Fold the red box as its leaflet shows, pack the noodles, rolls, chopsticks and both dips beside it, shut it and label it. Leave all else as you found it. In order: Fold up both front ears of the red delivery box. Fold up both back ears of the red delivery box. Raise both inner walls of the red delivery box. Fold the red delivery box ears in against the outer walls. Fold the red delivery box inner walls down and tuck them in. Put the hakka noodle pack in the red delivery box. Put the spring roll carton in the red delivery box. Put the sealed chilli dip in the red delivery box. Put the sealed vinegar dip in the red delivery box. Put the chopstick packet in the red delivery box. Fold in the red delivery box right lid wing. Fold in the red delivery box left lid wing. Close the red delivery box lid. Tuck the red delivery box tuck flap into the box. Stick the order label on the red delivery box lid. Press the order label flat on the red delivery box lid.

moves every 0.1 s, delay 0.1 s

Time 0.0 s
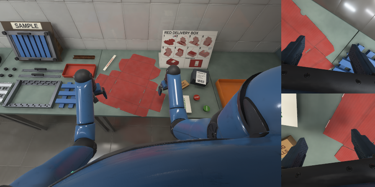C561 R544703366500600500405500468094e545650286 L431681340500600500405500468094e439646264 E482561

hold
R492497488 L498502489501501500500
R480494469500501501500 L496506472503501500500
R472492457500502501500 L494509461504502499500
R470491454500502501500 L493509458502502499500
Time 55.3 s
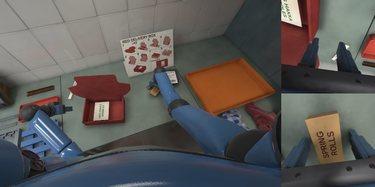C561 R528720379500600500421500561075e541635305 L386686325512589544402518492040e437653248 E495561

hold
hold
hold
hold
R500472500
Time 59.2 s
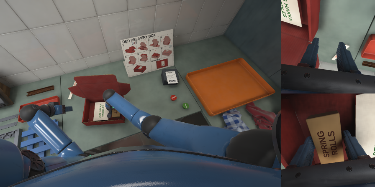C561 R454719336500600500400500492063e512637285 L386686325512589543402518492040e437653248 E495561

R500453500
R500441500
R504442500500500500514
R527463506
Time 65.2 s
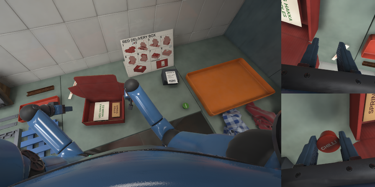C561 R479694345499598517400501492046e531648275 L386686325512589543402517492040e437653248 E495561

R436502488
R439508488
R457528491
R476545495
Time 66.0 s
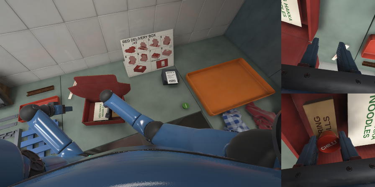C561 R452712340499598517400500492046e514640280 L386686325512589543402517492040e436653248 E495561

R500505500
R500502500
hold
hold
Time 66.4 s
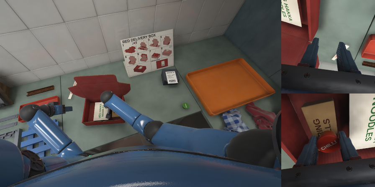C561 R452713340499598517400500492046e514640280 L386686325512589543402518492040e437653248 E495561

R501499500500500500510
R500499500500500500509
hold
hold
hold
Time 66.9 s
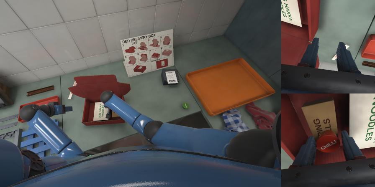C561 R452713340499598517400500492055e514640281 L386686325512589544402518492040e437653248 E495561

hold
R501496499
R501480495
R501463491
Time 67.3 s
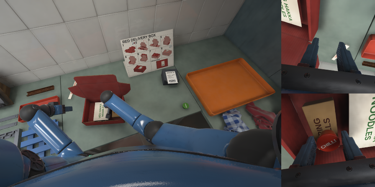C561 R452709339499598517400500492055e515641279 L386686325512589543402518492040e437653248 E495561

R501455490
R506456490500500500522
R531474496
R558492502
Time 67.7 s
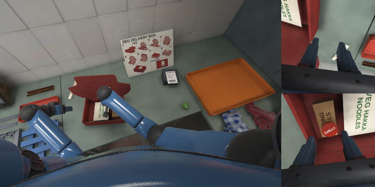C561 R458693336498598518400499492060e521644275 L386686325513589544402518492040e437653248 E495561

R571500504
R573501505
R573501504
R572501504
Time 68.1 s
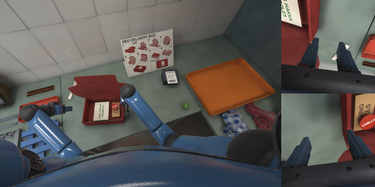C561 R489692338497598517400499492077e539651266 L386686325512589544402518492040e436653248 E495561

R571501504
R571501504
R572501504
R573501505
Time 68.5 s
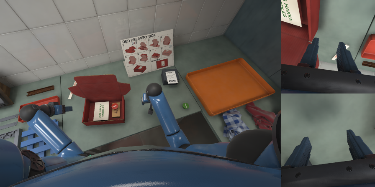C561 R520693340497598517400499492077e549653257 L386686325513589544402518492040e437653248 E495561

R573501505
R572501504
R572501504
R572502504
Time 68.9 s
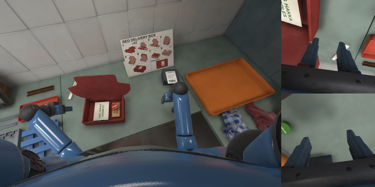C561 R552693342497598517400499492077e551653254 L386686325512589544402518492040e437653248 E495561

R570509504
R564517504
R546524503
R525527501
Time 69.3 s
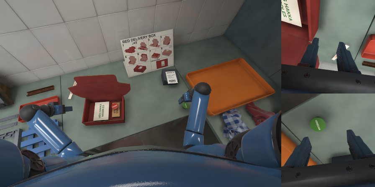C561 R577700344497598517400498492077e554653259 L386686325512589544402518492040e436653248 E495561

R511518500
R503506500
R500500500500500499500
hold
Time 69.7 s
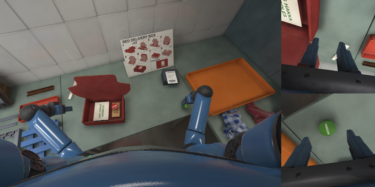C561 R580704344498598517400499492077e554653259 L386686325512589544402518492040e437653248 E495561

hold
hold
R501513501
R501526503
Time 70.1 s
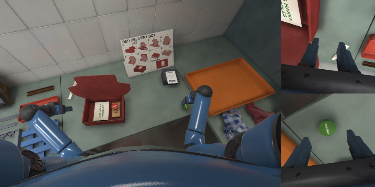C561 R580707344498598517400500492077e554653259 L386686325512589544402517492040e437653248 E495561

R500530503
R500528502
R500523501
R500516500
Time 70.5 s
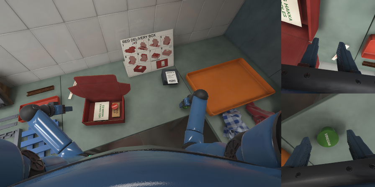C561 R580719345498599517400500492077e555653260 L386686325512589543402518492040e437653248 E495561

R500508500
hold
hold
R500499500500500499464
hold
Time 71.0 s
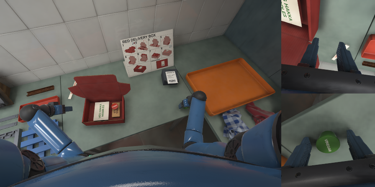C561 R580721345498598517400500492077e555653261 L386686325512589544402518492040e437653248 E495561

hold
hold
hold
hold
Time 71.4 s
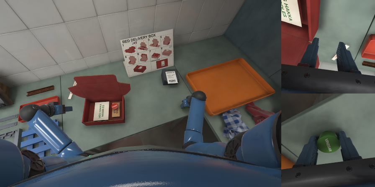C561 R580721345499599517400501492046e555653260 L386686325512589544402518492040e437653248 E495561

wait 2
R500472500
R498445500
R489440499
R477448498
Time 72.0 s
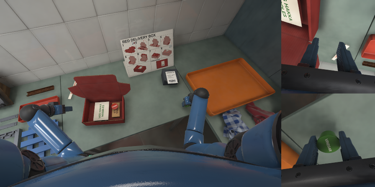C561 R580706345499598518400501492046e554653259 L386686325512589543402517492040e436653248 E495561

R459468497
R443487497
R436497497
R434499497
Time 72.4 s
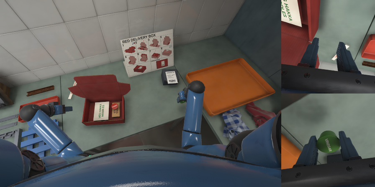C561 R560694344500598517400501492046e551653256 L386686325512589543402517492040e437653248 E495561

R435500497
R435500497
R435500497
R434500497
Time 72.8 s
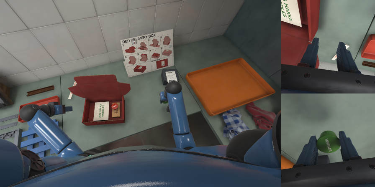C561 R528694343500598517400501492046e549653257 L386686325512589543402517492040e437653248 E495561

R435500497
R435500497
R434500496
R434500496
